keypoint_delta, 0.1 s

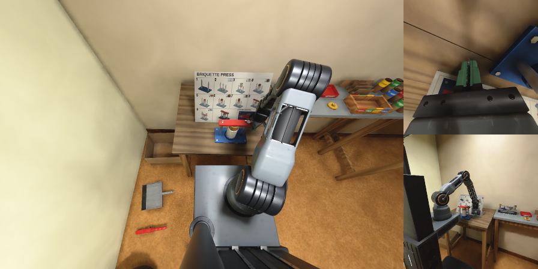R 316 747 450, 0 100 0, -82 0 -57, 3. Base. Head 0 62. Camera 1593, 0 88 47, 100 0 0

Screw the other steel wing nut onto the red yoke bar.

R498483501496500498504500502 B500500500 E500499
